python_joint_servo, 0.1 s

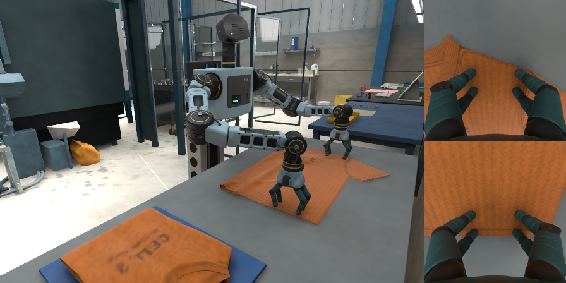R joints 56 49 -66 84 69 -85 31, 515 -293 16, 0 0 -100, 100 0 0, 63, tips 18 -40 131, 19 40 131, -19 40 131, -19 -40 131. L joints 37 40 -35 84 -130 97 22, 514 303 16, 0 0 -100, 100 0 0, 63, tips 18 40 131, 19 -39 131, -19 -39 131, -19 40 131. Torso joints 689. Base. Camera 794 -1022 486, -61 73 -31, 77 64 -2
right.servo_j([0.979, 0.859, -1.158, 1.467, 1.204, -1.480, 0.546])
right.gripper.move(0.063)
right.move_thumb(0.018, -0.040, 0.131)
right.move_index(0.019, 0.040, 0.131)
right.move_middle(-0.019, 0.040, 0.131)
right.move_ring(-0.019, -0.040, 0.131)
left.servo_j([0.646, 0.692, -0.613, 1.467, -2.261, 1.702, 0.388])
left.gripper.move(0.063)
left.move_thumb(0.018, 0.040, 0.131)
left.move_index(0.019, -0.039, 0.131)
left.move_middle(-0.019, -0.039, 0.131)
left.move_ring(-0.019, 0.040, 0.131)
torso.move(0.689)
base.move(0.000, 0.000, 0.000)

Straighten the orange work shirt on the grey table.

right.servo_j([0.976, 0.854, -1.160, 1.459, 1.201, -1.474, 0.543])
right.move_thumb(0.018, -0.039, 0.131)
right.move_index(0.019, 0.039, 0.131)
right.move_middle(-0.019, 0.039, 0.131)
right.move_ring(-0.019, -0.039, 0.131)
left.servo_j([0.648, 0.687, -0.617, 1.455, -2.265, 1.695, 0.383])
left.gripper.move(0.064)
left.move_thumb(0.018, 0.039, 0.131)
left.move_index(0.019, -0.040, 0.131)
left.move_ring(-0.019, 0.039, 0.131)
